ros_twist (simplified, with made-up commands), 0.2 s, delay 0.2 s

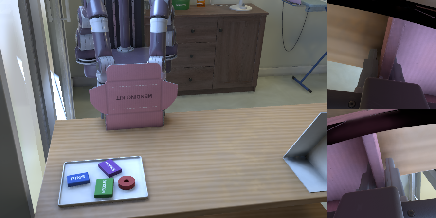R 437 -132 793, -1 -7 -100, -1 -100 7, 15. L 438 101 783, 0 6 -100, 0 -100 -6, 15. Base. Camera 1795 -136 1514, -87 16 -46, 18 98 1

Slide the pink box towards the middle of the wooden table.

right_twist: {linear: {x: -0.003, y: 0.001, z: 0.001}, angular: {x: -0.01, y: 0.00, z: 0.03}}
right_gripper: {position: 0.007}
left_twist: {linear: {x: 0.000, y: 0.000, z: 0.000}, angular: {x: 0.00, y: 0.00, z: 0.00}}
left_gripper: {position: 0.012}
cmd_vel: {linear: {x: 0.000, y: 0.000}, angular: {z: 0.00}}
